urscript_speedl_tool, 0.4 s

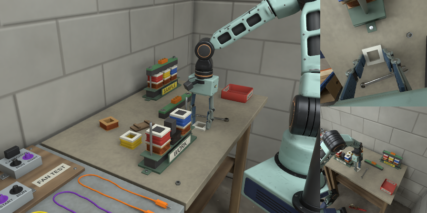R 155 505 1003, 0 100 1, -85 -1 53, 53. Base. Camera 530, 0 40 91, 100 0 0

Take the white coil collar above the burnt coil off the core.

speedl(in_tool([0.001, 0.000, 0.001, 0.00, 0.01, 0.00]), a=5)
rq_move(131)
set_base([0.000, 0.000, 0.000])
